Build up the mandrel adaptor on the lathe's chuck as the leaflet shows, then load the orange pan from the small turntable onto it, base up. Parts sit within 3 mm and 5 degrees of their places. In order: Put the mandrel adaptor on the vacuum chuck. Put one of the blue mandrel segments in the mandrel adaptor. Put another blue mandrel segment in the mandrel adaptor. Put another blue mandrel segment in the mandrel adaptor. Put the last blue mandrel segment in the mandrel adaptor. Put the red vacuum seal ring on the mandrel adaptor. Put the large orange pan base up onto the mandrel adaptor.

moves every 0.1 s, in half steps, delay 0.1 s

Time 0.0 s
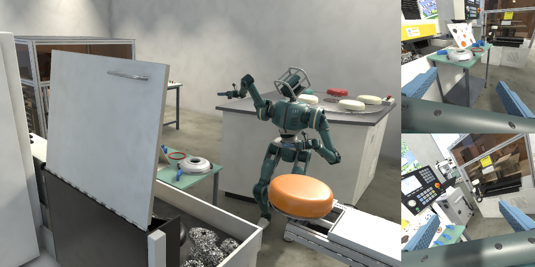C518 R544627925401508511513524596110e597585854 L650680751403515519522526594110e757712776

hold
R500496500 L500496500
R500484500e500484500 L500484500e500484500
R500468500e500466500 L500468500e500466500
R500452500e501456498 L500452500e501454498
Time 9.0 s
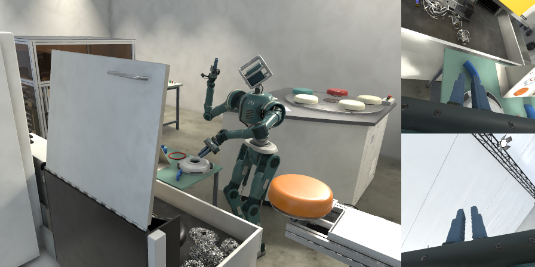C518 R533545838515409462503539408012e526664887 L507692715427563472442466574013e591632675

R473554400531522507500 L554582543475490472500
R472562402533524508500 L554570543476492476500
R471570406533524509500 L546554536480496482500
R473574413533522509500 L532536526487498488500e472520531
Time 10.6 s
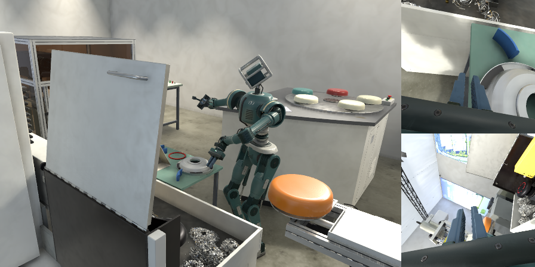C518 R509616781491477403441580486012e533645905 L522714727446568451432499573013e576644690

R465608498530518517500
R464608502530518517500
R461608505532520518500
R458608509532520520500
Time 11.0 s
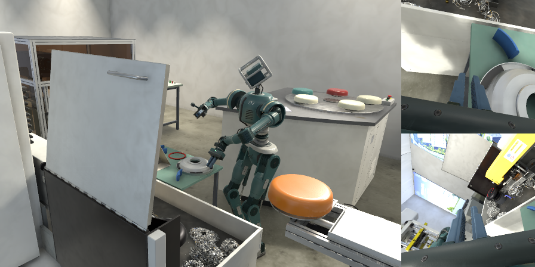C518 R503636780481494402432573508012e533642906 L522714727446568451432499573013e576644690

R459606513530518517500
R461606514531518515500
R459604513531518515500
R459606511533518516500e483518480
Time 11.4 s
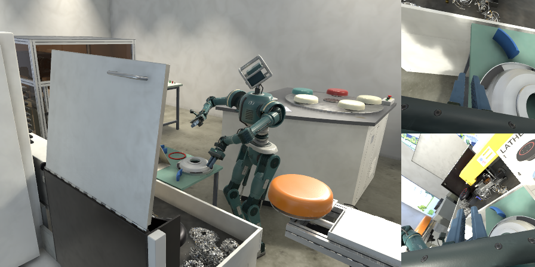C518 R493662781466514407426557536012e531641905 L522714727446568451432499573013e576644690

R462606510533516514500
R463602506534516512500
R465596498535516510500
R469596493537514509500
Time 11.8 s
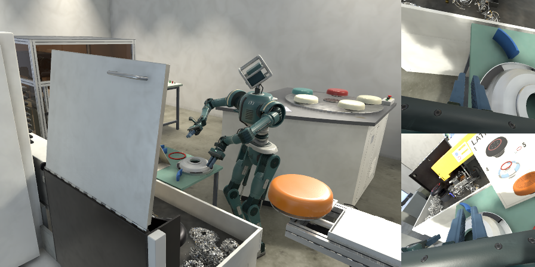C518 R486681783455529416426541554012e526645900 L522714727446568451432499573013e576644690

R473590486537512509500
R476582481538510507500
R482574476536506506500
R486562475534504504500
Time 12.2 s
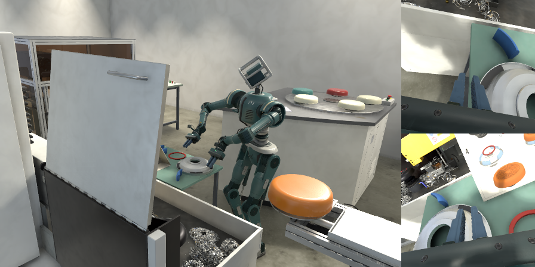C518 R479703780444547432430517570012e519652888 L522714727446568451432500573013e576644690

R492546479526504503500
R494530484518502501500
hold
R499502498
